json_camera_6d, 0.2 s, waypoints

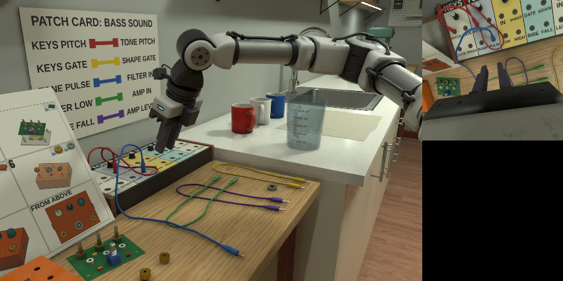R -102 10 765, -33 82 47, 55 -24 80, 22. Base. Camera 342, 0 -95 -30
{"arm": {"position": [-0.102, 0.010, 0.765], "rotation": [-0.769, -0.520, 0.373, 0.551, -0.241, 0.799], "gripper": 0.022}, "base": [0.000, 0.000, 0.000]}

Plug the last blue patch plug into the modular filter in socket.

{"arm": {"position": [-0.072, 0.016, 0.717], "rotation": [-0.817, -0.271, 0.509, 0.569, -0.232, 0.789], "gripper": 0.022}, "base": [0.000, 0.000, 0.000]}
